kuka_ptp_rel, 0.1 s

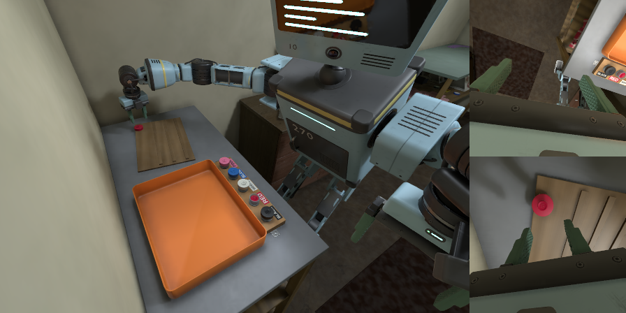R joints 115 65 -80 51 -102 90 -110, 534 -669 82, 0 -13 -99, -99 -11 1, 52. L joints 0 125 48 100 -59 96 -146, 460 363 299, 0 1 -100, 0 -100 -1, 110. Torso joints 359. Base. Camera 748 319 628, -48 -59 -65, -78 62 3

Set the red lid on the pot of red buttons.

R: PTP_REL {A1 -0.61, A2 -1.62, A3 -0.24, A4 -3.71, A5 -0.21, A6 -1.17, A7 -2.41}
